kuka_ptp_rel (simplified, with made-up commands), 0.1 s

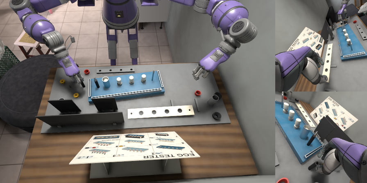R joints 98 71 -77 118 70 -52 20, 494 -228 104, 0 0 -100, 87 50 0, 25, tips 15 27 125, 24 67 125, 6 67 125, -10 40 66. L joints 124 56 -85 54 119 -81 -60, 592 376 234, 0 0 -100, -52 85 0, 34, tips 15 -22 125, 23 -72 126, 6 -71 125, -10 -40 66. Torso joints 411. Base. Camera 989 58 797, -49 4 -87, 6 100 1

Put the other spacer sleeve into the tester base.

R: PTP_REL {A1 -0.90, A2 -0.15, A3 -0.34, A4 -0.34, A5 -0.92, A6 0.94, A7 0.15}
L: PTP_REL {A1 0.01, A2 0.03, A3 0.00, A4 0.06, A5 0.00, A6 0.01, A7 0.03}
L: GRIP(33.7)
